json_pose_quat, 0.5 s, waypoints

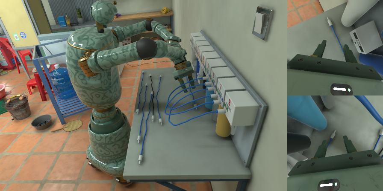R 598 -184 121, 31 -40 -86, -79 -62 0, 52. L 598 221 118, 30 39 -87, 79 -62 -1, 56. Base. Camera 450 -1088 664, -11 84 -53, 99 6 -11
{"right": {"position": [0.598, -0.184, 0.121], "rotation": [0.117, 0.868, -0.422, 0.235], "gripper": 0.052}, "left": {"position": [0.598, 0.221, 0.118], "rotation": [0.115, -0.870, -0.421, -0.228], "gripper": 0.056}, "base": [0.000, 0.000, 0.000]}

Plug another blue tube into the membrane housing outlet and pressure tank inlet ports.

{"right": {"position": [0.606, -0.193, 0.064], "rotation": [0.158, 0.781, -0.566, 0.213]}, "left": {"position": [0.607, 0.312, 0.062], "rotation": [0.155, -0.782, -0.567, -0.206]}}
